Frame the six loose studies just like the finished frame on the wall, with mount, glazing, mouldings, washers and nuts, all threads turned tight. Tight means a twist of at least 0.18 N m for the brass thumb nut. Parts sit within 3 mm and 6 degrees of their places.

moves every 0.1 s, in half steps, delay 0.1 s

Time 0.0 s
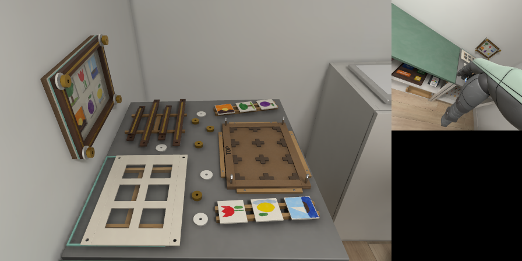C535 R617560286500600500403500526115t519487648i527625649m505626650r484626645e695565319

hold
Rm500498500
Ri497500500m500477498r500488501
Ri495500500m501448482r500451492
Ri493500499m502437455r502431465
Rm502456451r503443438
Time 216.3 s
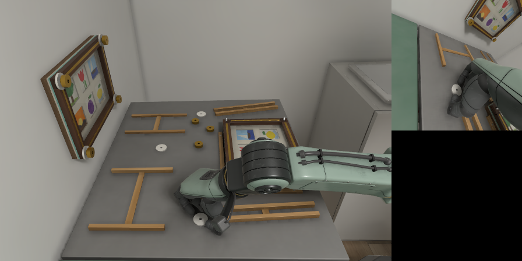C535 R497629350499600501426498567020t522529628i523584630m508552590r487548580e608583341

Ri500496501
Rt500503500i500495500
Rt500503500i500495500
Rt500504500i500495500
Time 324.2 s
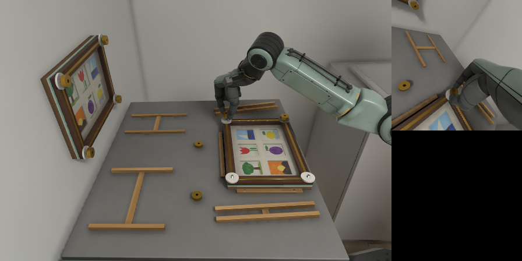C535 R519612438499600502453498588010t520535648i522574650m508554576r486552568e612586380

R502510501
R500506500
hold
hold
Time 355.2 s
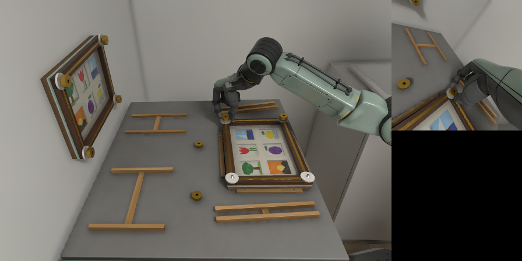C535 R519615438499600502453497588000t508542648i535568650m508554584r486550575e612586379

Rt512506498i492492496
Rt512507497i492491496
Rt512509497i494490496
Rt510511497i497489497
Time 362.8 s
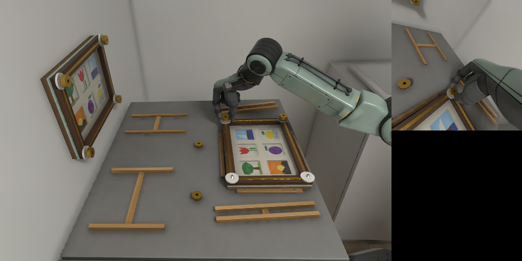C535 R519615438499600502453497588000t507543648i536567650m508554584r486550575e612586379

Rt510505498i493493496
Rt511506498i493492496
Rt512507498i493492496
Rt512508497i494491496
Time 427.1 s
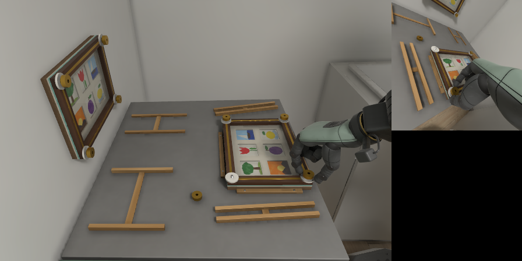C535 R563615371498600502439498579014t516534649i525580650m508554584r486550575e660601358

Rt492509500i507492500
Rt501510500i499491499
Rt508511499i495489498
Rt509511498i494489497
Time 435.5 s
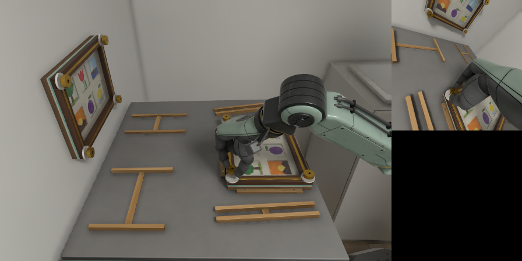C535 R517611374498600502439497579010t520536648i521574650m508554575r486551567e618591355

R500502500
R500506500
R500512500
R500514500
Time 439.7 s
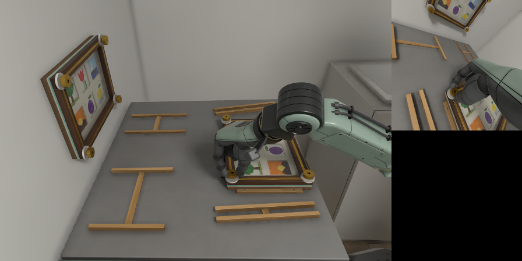C535 R517614373499600503439497579000t506542649i534567650m508554583r486550574e619592355

Rt511506498i494494497
Rt512507498i494493497
Rt512508497i494492496
Rt511509497i495491496
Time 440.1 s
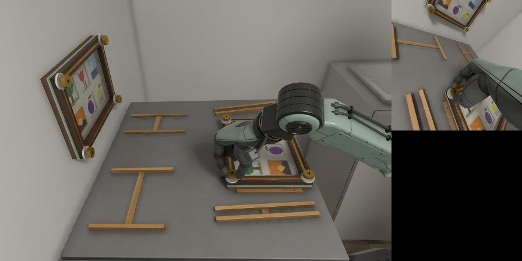C535 R517614374499600503439497579005t511538648i529571650m508554583r486550574e619592355

Rt510510497i496491497
Rt504499500i497501500
Rt503497500i499504500
Rt502496500i500505500
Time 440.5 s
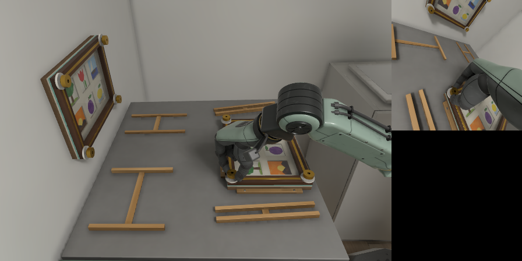C535 R517614374499600503439497579009t517536648i522574650m508554583r486550574e619592355

Rt498497500i502503500
Rt491500500i508500500
Rt485505500i513495500
Rt486508500i514492500
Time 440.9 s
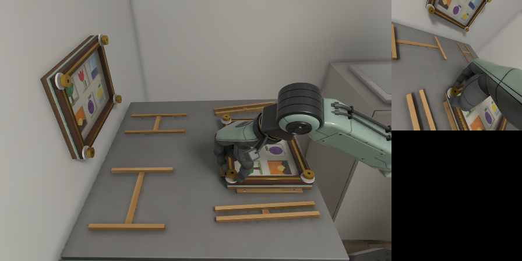C535 R517614373499600503439497579015t516532648i525578650m508554583r486550574e619592355

Rt492509499i508492499
Rt501509499i500492498
Rt507510499i494490497
Rt509510499i494489497
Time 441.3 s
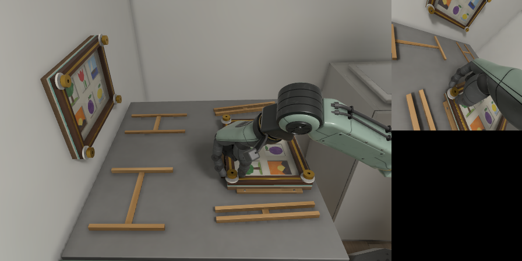C535 R517614373499600503439497579002t502540648i538570649m508554583r486550574e619592355

Rt509506500i495493499
Rt510506500i496494498
Rt510506499i495494497
Rt511506498i494494496
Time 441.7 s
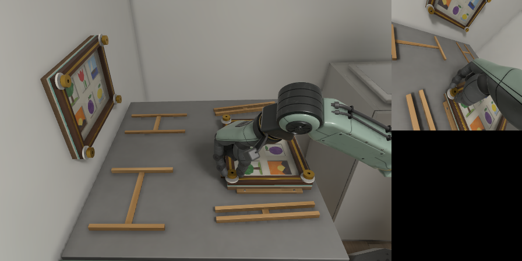C535 R517614373498600503439497579000t505542648i534567650m508554583r486550574e619592355

Rt512506498i493494497
Rt513507498i494493497
Rt513509497i495492497
Ri496491497
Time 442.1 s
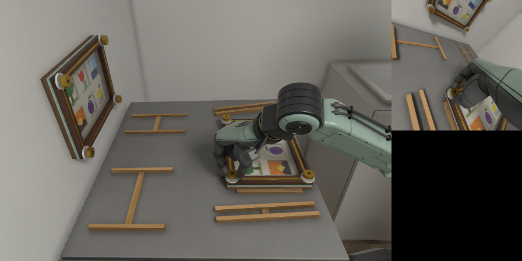C535 R517614373498600503439497579007t511537649i527572650m508554583r486550574e619592355

Rt510512497
Rt504499500i498502500
Rt502496500i500504500
Rt500496499i501504499
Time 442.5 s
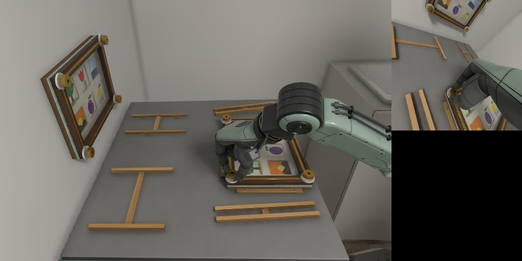C535 R517614374499600503439497579011t518535649i521575650m508554583r486550574e619592355

Rt495498499i506502499
R500500500t488503500i512498500
Rt485507500i514493500
Rt488509500i510491500
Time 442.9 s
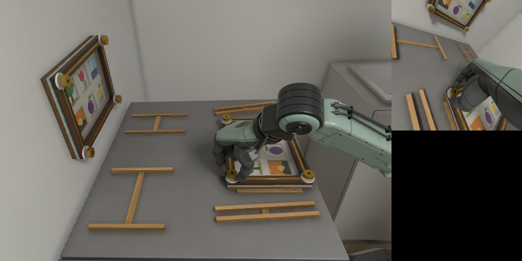C535 R517614373499600503439497579015t513532648i528578649m508554583r486550574e619592355

Rt497509500i503491500
Rt505510499i496490498
Rt509511499i493489497
Rt510507500i495493498
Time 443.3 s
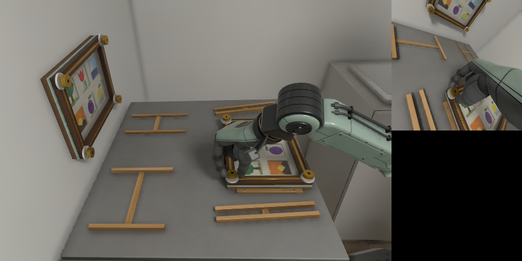C535 R517614373499600503439497579000t503542648i537568650m508554583r486550574e619592355

Rt510506500
Rt510506499i495494497
Rt511506498i494493496
Rt511507497i493493496
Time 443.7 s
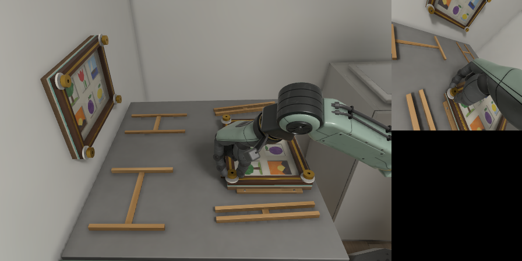C535 R517614373499600503439497579001t507541649i534568650m508554583r486550574e619592355

Rt512508497i494493496
Rt511509497i494492497
Rt510510497i495491497
Rt509511497
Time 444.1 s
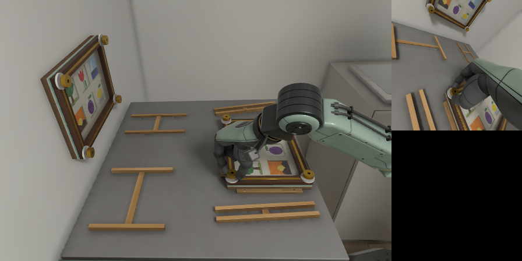C535 R517614374499600503439497579007t513537648i527572650m508554583r486550574e619592355

Rt503499500i498501500
Rt501496500i499504500
Rt501495500i500505500
R500500500t497497500i504503500
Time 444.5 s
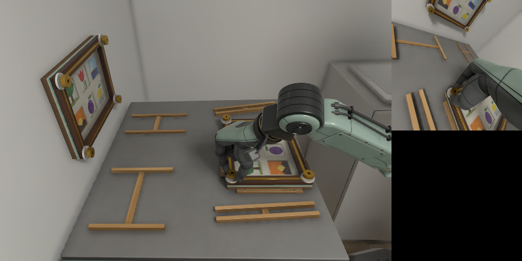C535 R517614373499600503439497579012t519534648i521576650m508554583r486550574e619592355

Rt490501500i510499500
Rt485506500i514495500
Rt486509500i512492500
Rt493509499i506492499
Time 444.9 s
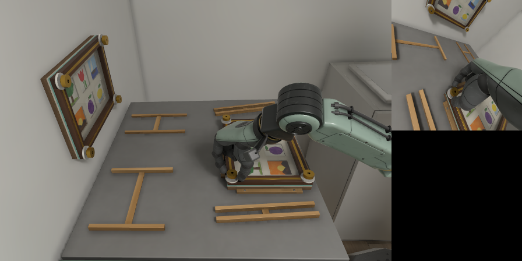C535 R517614373499600503439497579014t512532649i529577650m508554583r486550574e619592355

Rt502510499i498491498
Rt508511499i494489497
Rt509510499i494490497
Rt510505500i496493498
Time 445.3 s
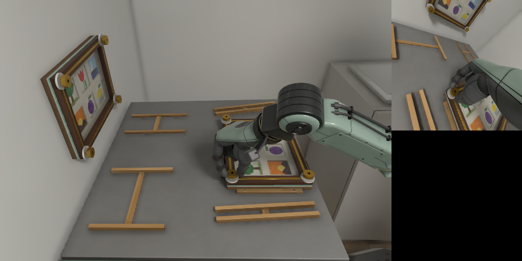C535 R517614373499600503439497579000t504544648i535567649m508554583r486550574e619592355

Ri496494498
Rt511505499i495494497
Rt512505498i494494497
Rt513506498i494494497
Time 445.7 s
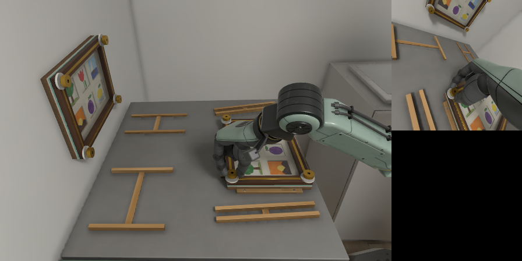C535 R517614374498600503439497579001t506542649i533569650m508554583r486550574e619592355

Rt513507497i494493496
Rt512509497i494492496
Rt511510497
Ri498490497
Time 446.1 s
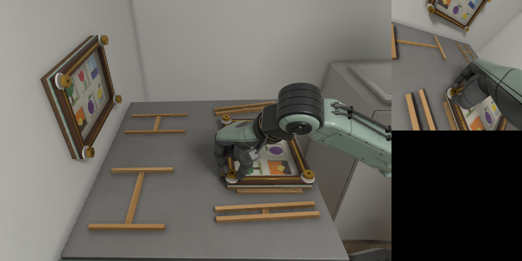C535 R517614374499600503439497579008t514536648i525573649m508554583r486550574e619592355

Rt503498500i498502500
Rt502496500i499505500
Rt500496500i502504500
Rt493499500i507501500
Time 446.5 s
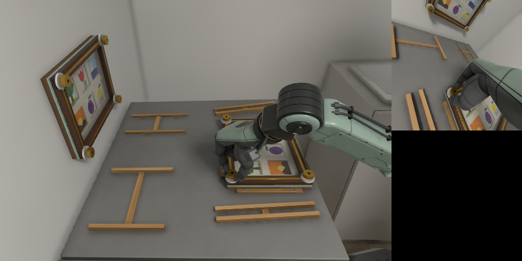C535 R517614374499600503439497579013t518533648i521576650m508554583r486550574e619592355

Rt487504500i513497500
Rt485508500i514493500
Rt490509500i509492500
Rt499509499i502491499
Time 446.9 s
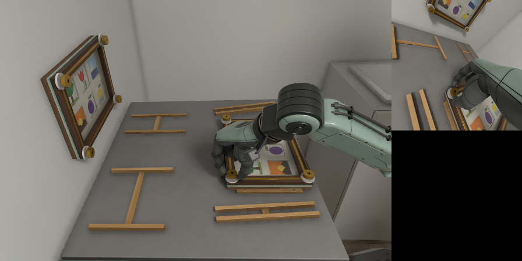C535 R517614373499600503439497579012t508534649i532576650m508554583r486550574e619592355

Rt506510499i495490498
Rt509511499i493489497
R500500500t510506500i495492498
Rt510506499i496493497
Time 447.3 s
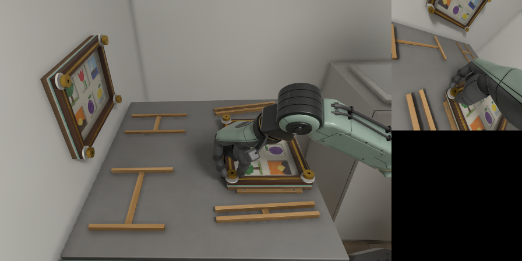C535 R517614373499600503439497579000t504543648i535567650m508554583r486550574e619592355

Rt511506499i495493497
Rt511506498i494493496
Rt512507498i493493497
Rt513508497i494492496
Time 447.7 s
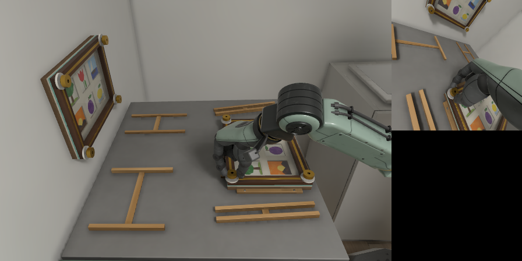C535 R517614373498600503439497579003t507540648i532570650m508554583r486550574e619592355

Rt512509497i494491496
Rt510511497i495490497
Rt508511497i497490497
Rt502499500i498501500
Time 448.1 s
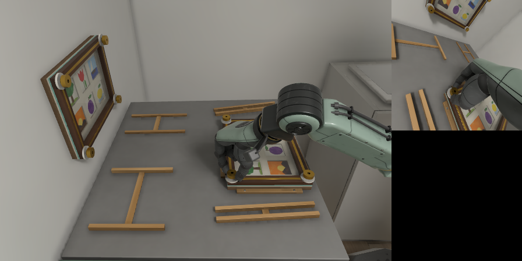C535 R517614374499600503439497579008t516536648i524573650m508554583r486550574e619592355

Rt501496500i500504500
Rt500495500i501505500
Rt496497500i505503500
Rt489502500i511499500
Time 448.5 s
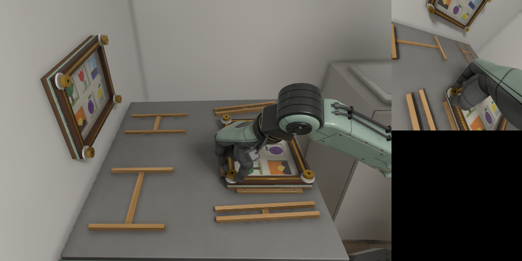C535 R517614373498600503439497579014t519533649i521577650m508554583r486550574e619592355

Rt485507500i514494500
Rt487509499i512492499
Rt495509499i504491499
Rt503510499i497490498
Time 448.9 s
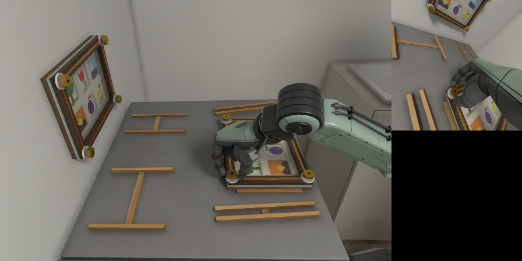C535 R517614373499600503439497579010t506536649i535575650m508554583r486550574e619592355

Rt509511499i494489497
Rt510506500i495493498
hold
Rt510505500i495494498
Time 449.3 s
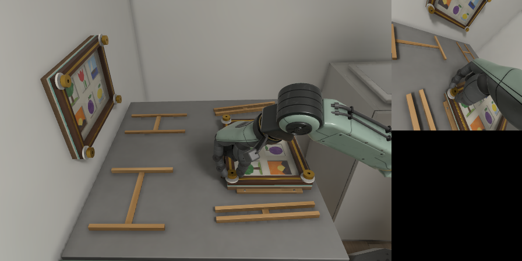C535 R517614373499600503439497579000t505544648i535566649m508554583r486550574e619592355

Rt510505499i494494497
Rt511506498i494494497
Rt512507497i494493496
Rt512508497i494492496
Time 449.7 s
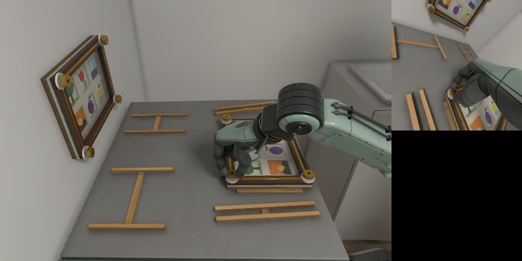C535 R517614373499600503439497579004t509540649i530570650m508554583r486550574e619592355

Rt512509497i495491497
Ri496490497
Rt504499500i497501500
Rt502497500i499503500
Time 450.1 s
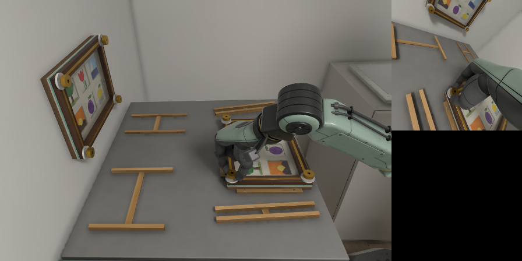C535 R517614374499600503439497579009t517536648i522574650m508554583r486550574e619592355

Rt501496500i500505500
Rt498497500i503503500
Rt492500500i509500500
Rt486505500i513495500
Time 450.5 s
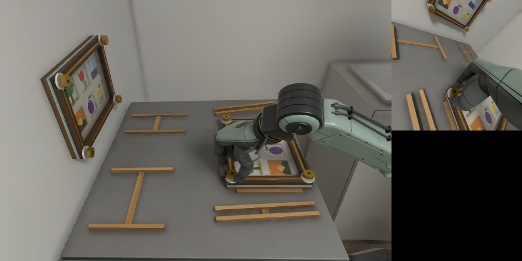C535 R517614373499600503439497579015t518532648i522578650m508554583r486550574e619592355

Rt486508500i513492500
Rt492509499i508492499
Rt500509499i500492498
Rt507511499i495490497
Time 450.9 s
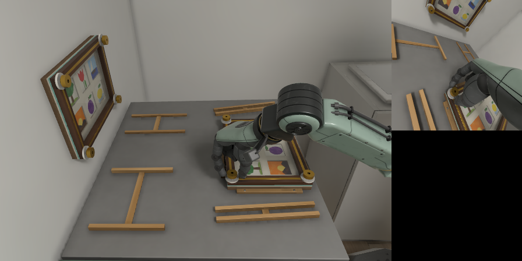C535 R517614373499600503439497579005t502539648i538571650m508554583r486550574e619592355

Rt509510499i493489497
Rt510506500i495493498
hold
Rt511505499i495494497
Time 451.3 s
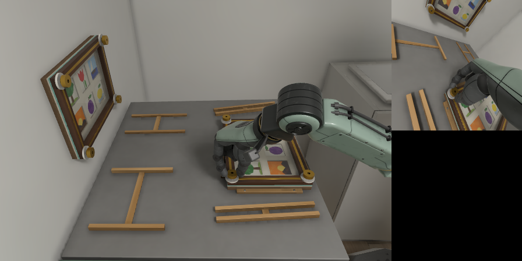C535 R517614373499600503439497579000t505543648i534567650m508554583r486550574e619592355

Rt512506498i494494497
Rt513506498i494494497
Rt513508497i494492496
Rt512509497i494491496
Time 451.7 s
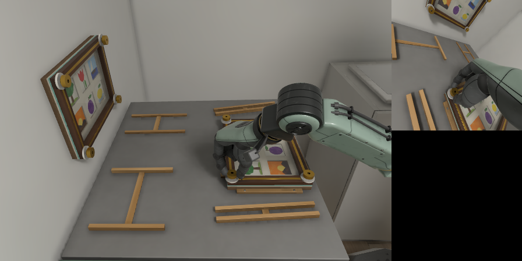C535 R517614373498600503439497579004t508539648i530571650m508554583r486550574e619592355

Rt512510497i495490497
hold
Rt503499500i499502500
Rt500496500i500505500
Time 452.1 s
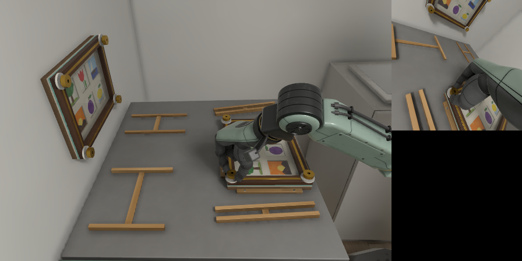C535 R517614374499600503439497579009t519536648i521574650m508554583r486550574e619592355

Rt498496500i501504500
Rt494498500i506502500
Rt488502500i512497500
Rt485507500i514493500
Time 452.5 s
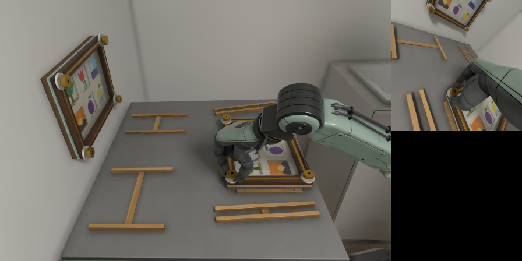C535 R517614373499600503439497579015t517532648i523578650m508554583r486550574e619592355

Rt489509499i510491499
Rt497509500i503492499
Rt505510499i497491498
Rt509511499i494489497
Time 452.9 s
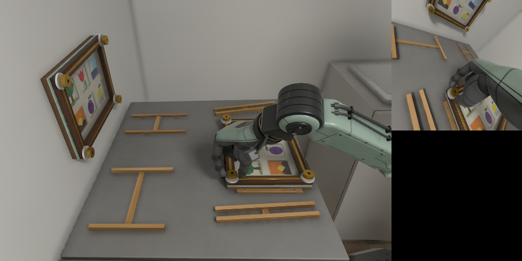C535 R517614373499600503439497579002t503540648i538569649m508554583r486550574e619592355

Rt510506500i495493498
Rt509505500i495494498
Rt510505499i495494497
Rt510506498i494494497
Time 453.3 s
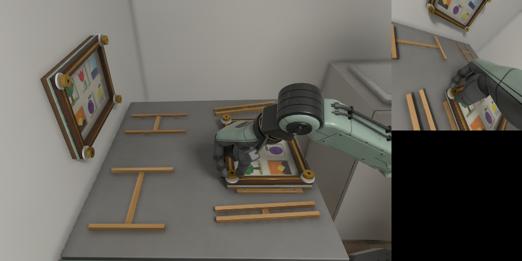C535 R517614373498600503439497579000t506542649i534567650m508554583r486550574e619592355

R500502500t511507498i494494497
Rt512507498i494493497
Rt512509497i495492497
Rt511510497i495491497
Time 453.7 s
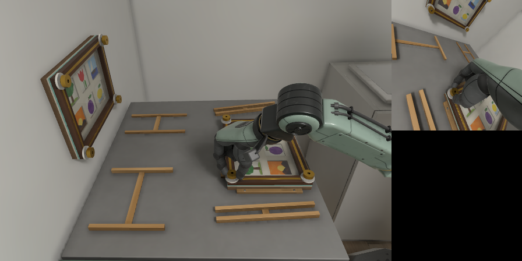C535 R517614373498600503439497579006t511538649i528571650m508554583r486550574e619592355

Rt510511497
Rt504499499i497502499
Rt502497499i499504499
Rt501496500i500505500
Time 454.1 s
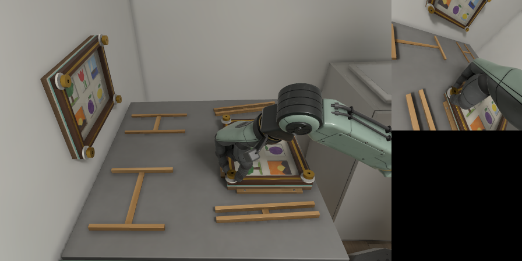C535 R517614374499600503439497579009t518536649i522573650m508554583r486550574e619592355

Rt497497500i504503500
Rt490500500i509500500
Rt485505500i513495500
Rt486509500i513492500
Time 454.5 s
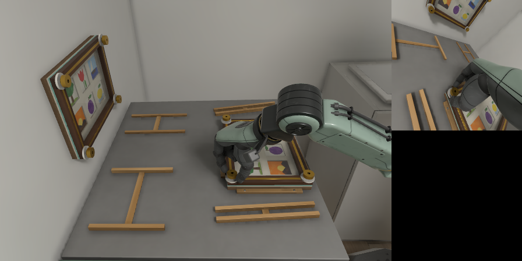C535 R517614373499600503439497579015t515532648i526578650m508554583r486550574e619592355

Rt493509500i506492500
Rt502510499i499491498
Rt508511499i494489497
Rt509510499i494490497
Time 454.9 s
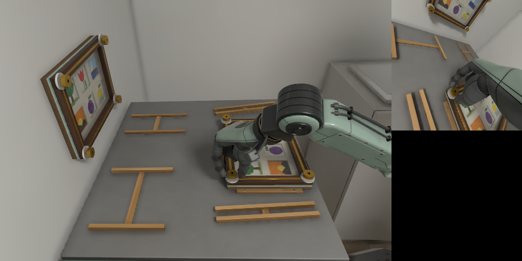C535 R517614373499600503439497579002t502541648i538570650m508554583r486550574e619592355

Rt510506500i496493498
Rt510505499i495494498
Rt511505498i495494497
Rt512506498i494494497
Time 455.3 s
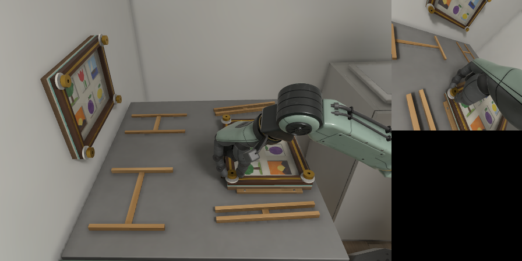C535 R517614373499600503439497579000t506542648i534568650m508554583r486550574e619592355

Rt512507498i494493497
Rt513508498i494493497
Rt512509497i494492496
Rt512511497
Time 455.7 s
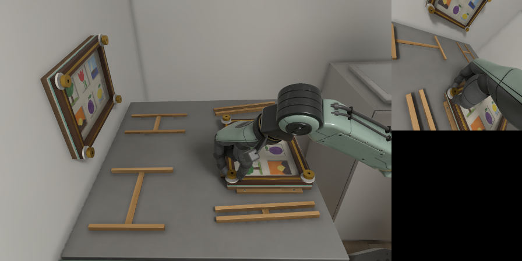C535 R517614374498600503439497579007t511537648i527572650m508554583r486550574e619592355

Ri498490497
Rt503498500i499502500
Rt501495499i500505500
Rt498496500i502504500
